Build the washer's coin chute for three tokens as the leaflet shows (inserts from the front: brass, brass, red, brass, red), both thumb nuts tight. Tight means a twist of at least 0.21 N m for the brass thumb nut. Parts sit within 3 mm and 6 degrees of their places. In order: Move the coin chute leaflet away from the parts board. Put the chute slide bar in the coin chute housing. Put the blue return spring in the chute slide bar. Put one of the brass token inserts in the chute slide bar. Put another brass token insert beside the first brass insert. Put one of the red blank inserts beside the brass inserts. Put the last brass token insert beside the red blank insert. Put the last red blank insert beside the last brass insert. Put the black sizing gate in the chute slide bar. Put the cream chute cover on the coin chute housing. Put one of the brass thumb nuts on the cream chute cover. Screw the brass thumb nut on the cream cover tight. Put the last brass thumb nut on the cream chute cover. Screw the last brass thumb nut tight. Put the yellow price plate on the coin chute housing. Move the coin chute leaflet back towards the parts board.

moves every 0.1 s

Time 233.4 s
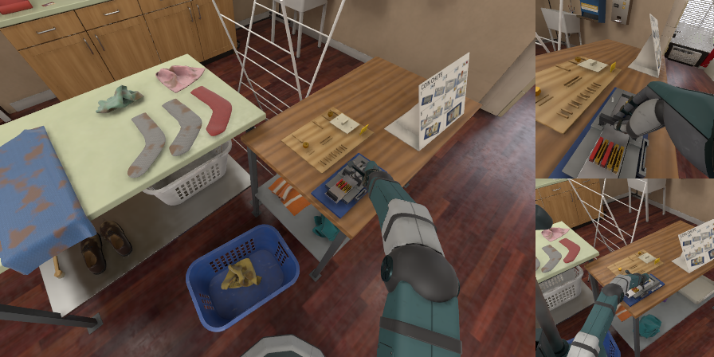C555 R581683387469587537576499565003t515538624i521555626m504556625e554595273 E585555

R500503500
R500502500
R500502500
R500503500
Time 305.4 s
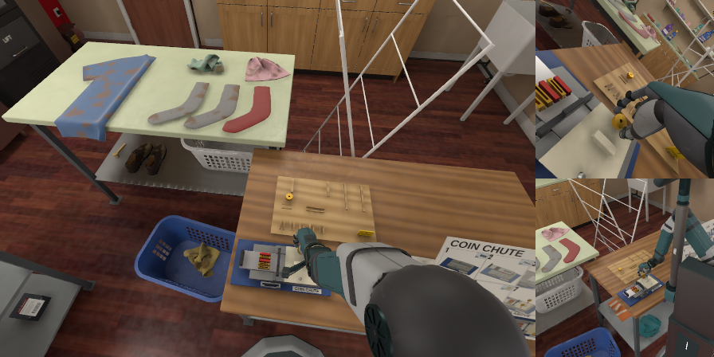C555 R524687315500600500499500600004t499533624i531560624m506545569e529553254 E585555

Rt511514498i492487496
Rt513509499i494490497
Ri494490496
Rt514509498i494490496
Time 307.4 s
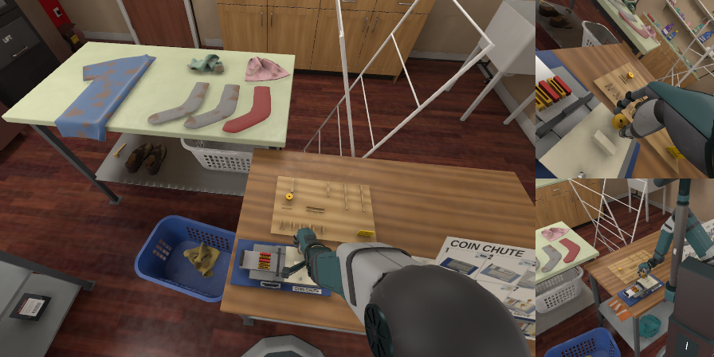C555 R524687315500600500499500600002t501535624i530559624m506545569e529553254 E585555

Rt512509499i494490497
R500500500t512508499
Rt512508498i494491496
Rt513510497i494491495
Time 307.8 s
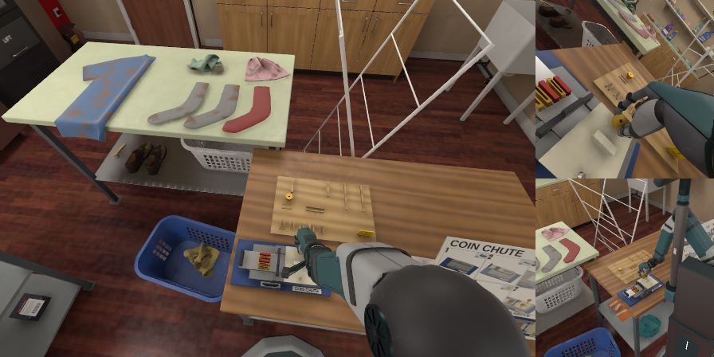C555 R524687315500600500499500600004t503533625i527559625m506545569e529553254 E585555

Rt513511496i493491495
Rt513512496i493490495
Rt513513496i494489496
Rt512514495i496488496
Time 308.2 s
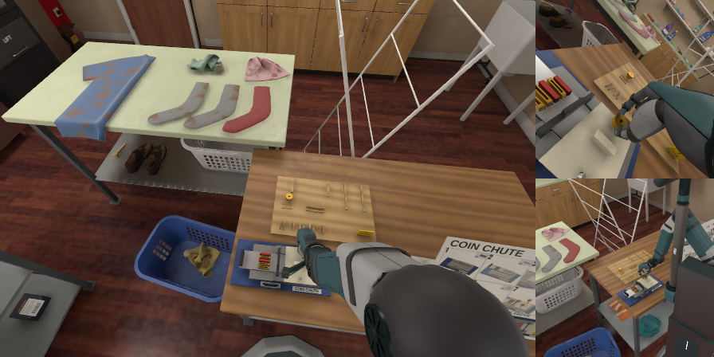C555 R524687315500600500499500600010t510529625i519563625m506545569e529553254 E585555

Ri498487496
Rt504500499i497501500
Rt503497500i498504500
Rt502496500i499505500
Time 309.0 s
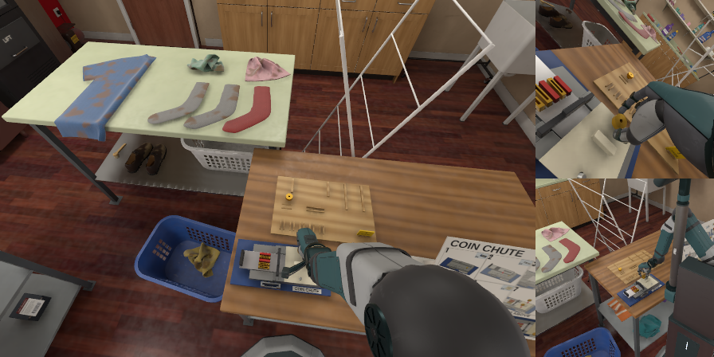C555 R524687315500600500499500600015t507526624i525568625m506545569e529553254 E585555

Rt493509500i506492500
Rt503512499i498489498
Rt510514498i493487496
Rt513509499
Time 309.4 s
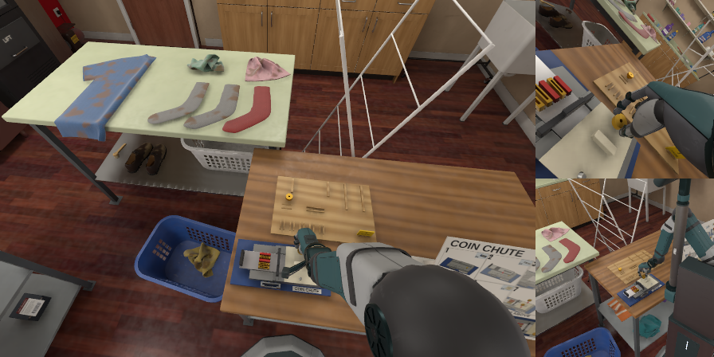C555 R524687315500600500499500600001t501535624i530558625m506545569e529553254 E585555

Ri494491497
Rt512508499
Rt512509498i493491496
Rt513510497
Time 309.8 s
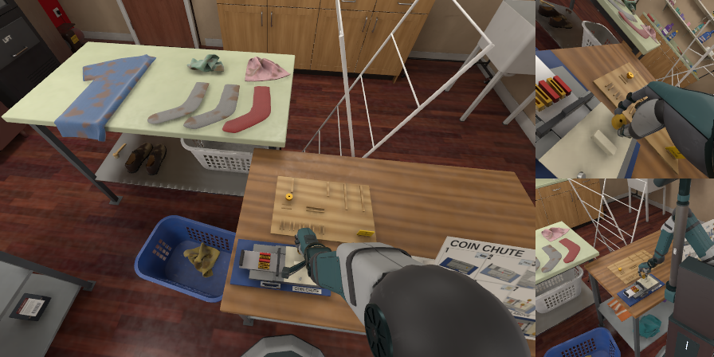C555 R524687315500600500499500600005t504533625i527560625m506545569e529553254 E585555

Rt514511496i493490495
Rt514513495i494489495
Rt513514495i494488495
Rt511515495i496487496
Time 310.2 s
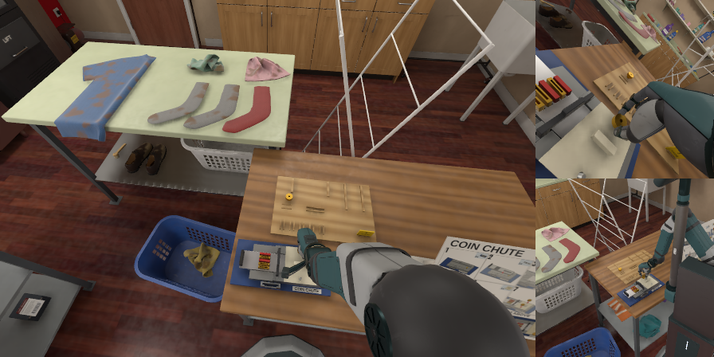C555 R524687315500600500499500600011t511529624i519564625m506545569e529553254 E585555

Rt506501500i497501500
Rt504499500i499503500
Rt502496500i499505500
R500500500t499497500i501503500
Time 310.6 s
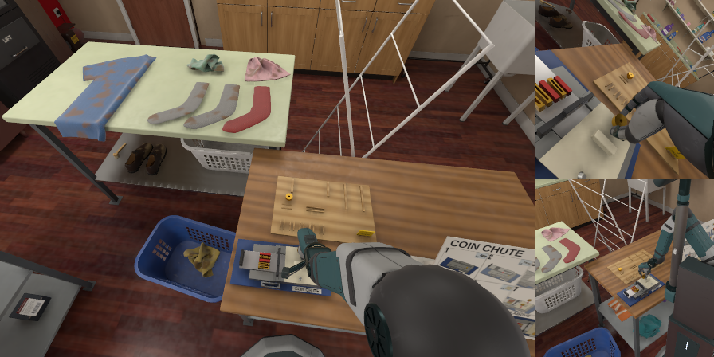C555 R524687315500600500499500600015t516526625i515567625m506545569e529553254 E585555

Rt492499500i507501500
Rt486503500i513497500
Rt484507500i515493500
Rt490509499i510492499
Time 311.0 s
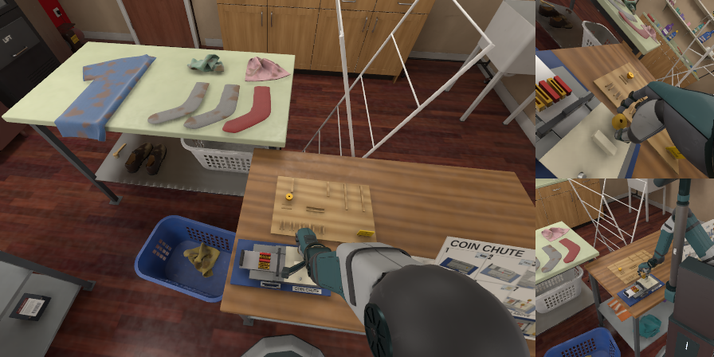C555 R524687315500600500499500600014t503527625i528566625m506545569e529553254 E585555

Rt499511499i501490499
Rt508513498i494488497
Rt511514498i492486496
Rt512509499i494490496
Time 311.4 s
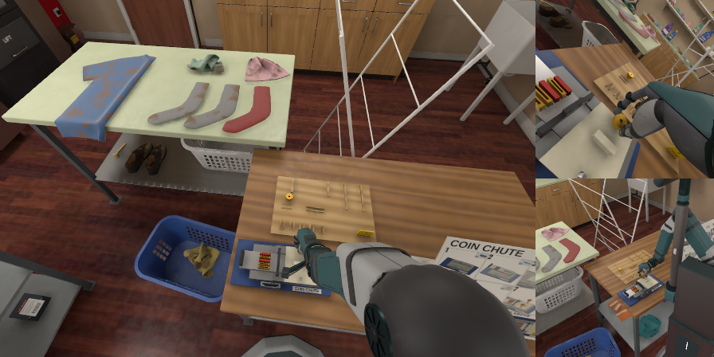C555 R524687315500600500499500600002t501535624i529559625m506545569e529553254 E585555

Rt512509499
Rt513509498i494491496
Rt513510497i493490496
Rt514511496i493490495
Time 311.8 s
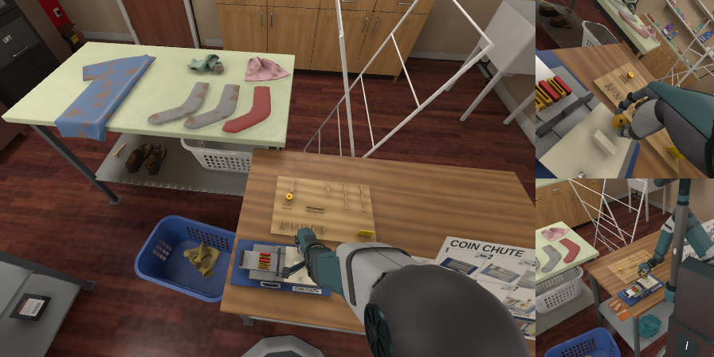C555 R524687315500600500499500600006t504532624i526561625m506545569e529553254 E585555

Rt514512496i493489495
Rt513514495i494488495
Rt512515496
Rt510516495i498486496
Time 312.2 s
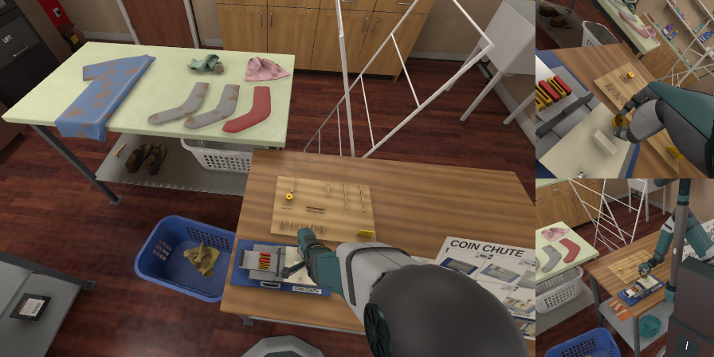C555 R524688315500600500499500600012t512528624i517564625m506545569e529553254 E585555

Rt505500500i498501500
Rt504497500i499504500
Rt501497500i500504500
Rt496498500i505502500
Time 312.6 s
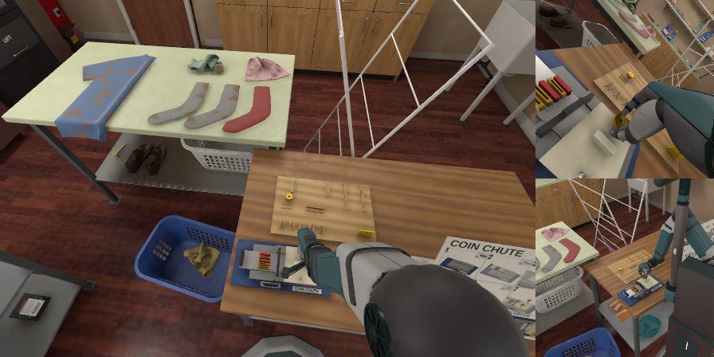C555 R524687315500600500499500600016t516525625i515568625m507545569e529553254 E585555

Rt488502500i511499500
Rt484506500i515495500
Rt486508499i512493499
Rt496509499i505491499
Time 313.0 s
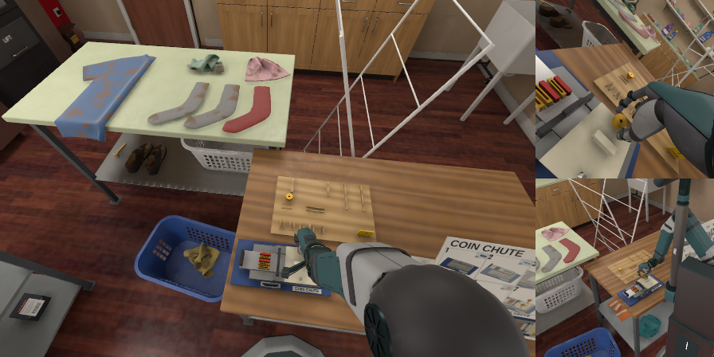C555 R524687315500600500499500600011t501529625i530565625m506545569e529553254 E585555

Rt505512499i497488498
Rt511514498i493486496
Rt512509499i493490497
Rt512508499
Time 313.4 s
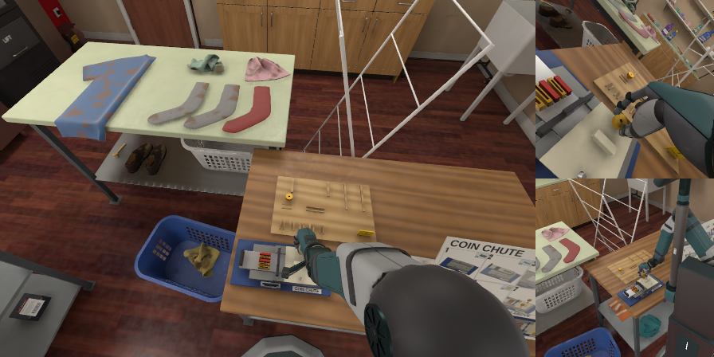C555 R524687315500600500499500600002t502535624i529558624m506545569e529553254 E585555

Rt513509499
Rt512510498i494491496
Rt512511496i493490495
Rt513512496i493490495
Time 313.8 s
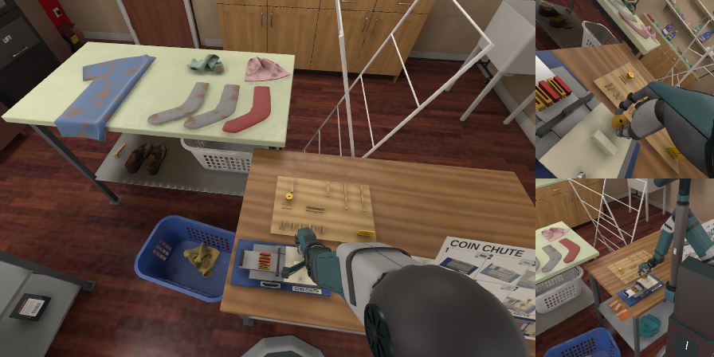C555 R524687315500600500499500600007t506531625i525561625m506545569e529553254 E585555

Rt513513495i494489495
Ri495488495
Rt510515495i497487496
Rt504500499i497501500
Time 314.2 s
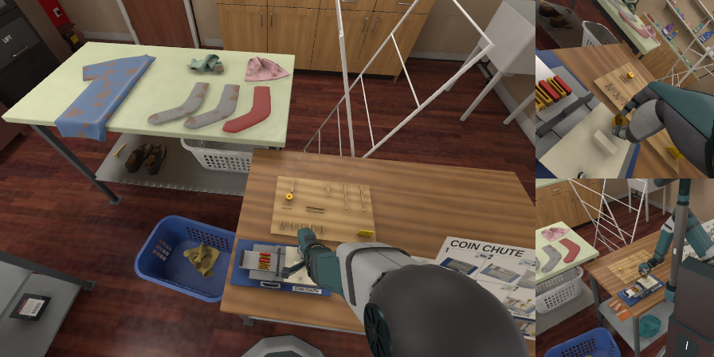C555 R524688315500600500499500600011t515529624i516564625m506545569e529553254 E585555

Rt503497499i499504500
Rt501496500i499505500
Rt498497500i502504500
Rt491500500i509501500
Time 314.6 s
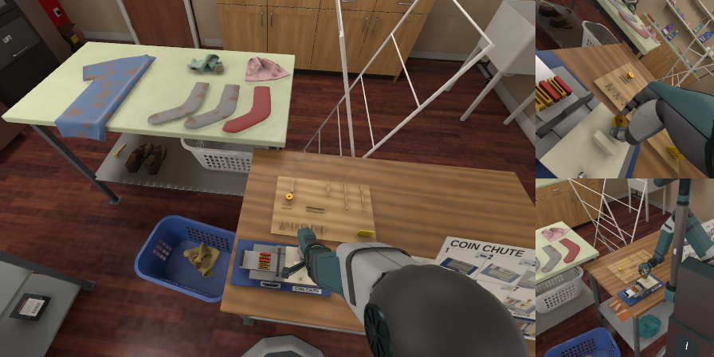C555 R524687315500600500499500600017t516525624i515569625m507545569e529553254 E585555

Rt485504500i514496500
Rt484508500i514492500
Rt491509500i508492500
Rt501511500i500490499
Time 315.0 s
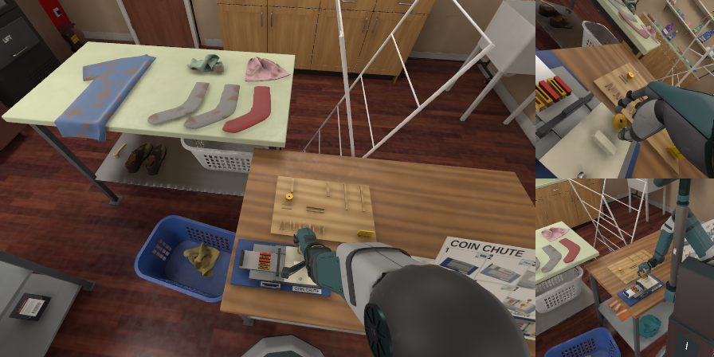C555 R524687315500600500499500600008t499531624i531563625m506545569e529553254 E585555

Rt509513499i494487497
Rt511513498i492487496
Rt512508499i494491497
Ri494491496
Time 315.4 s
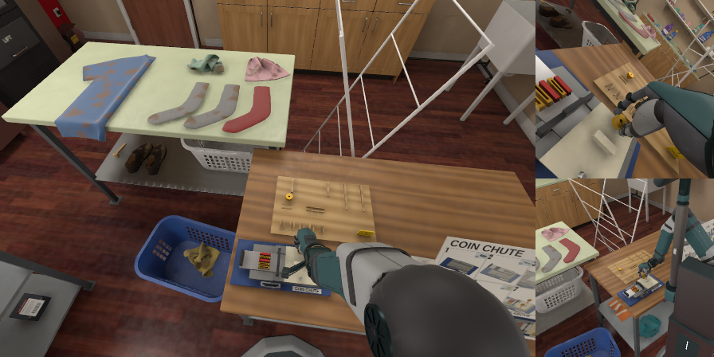C555 R524687315500600500499500600001t501535624i528559625m506545569e529553254 E585555

Rt513508498i494491496
Rt513510497i494491495
Rt514511496i494490495
Rt513512496i494489496
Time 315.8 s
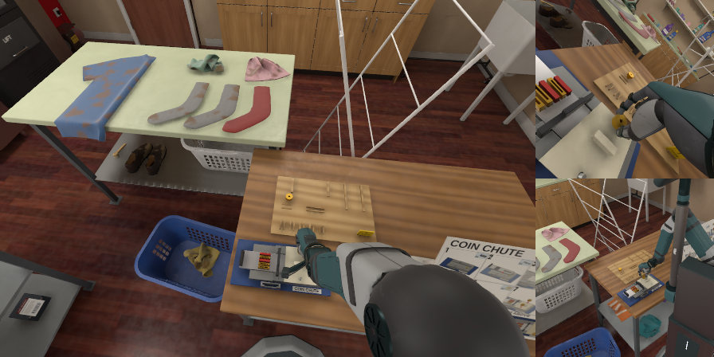C555 R524688315500600500499500600008t506531624i523562625m506545569e529553254 E585555

Rt513514496i495488496
Ri496487496
Rt510516495
Rt505499499i498502499
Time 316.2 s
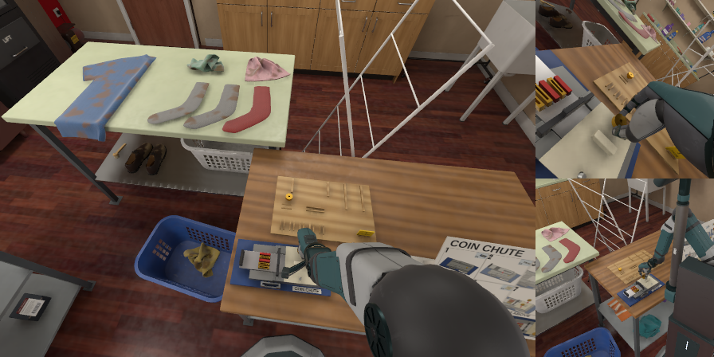C555 R524687315500600500499500600011t514528625i516564625m506545569e529553254 E585555

Rt503496499i499505500
Rt500496500i500505500
R500500500t494498500i506502500
Rt487502500i512498500
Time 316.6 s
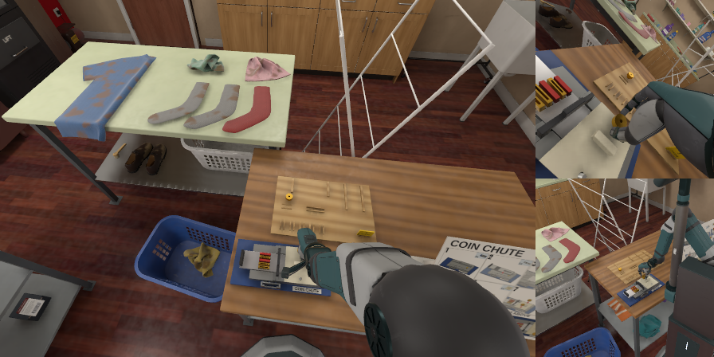C555 R524687315500600500499500600018t515524624i517569625m506545569e529553254 E585555

Rt484507500i515494500
Rt488509500i511492500
Rt497510500i503491499
Rt506513499i495488497
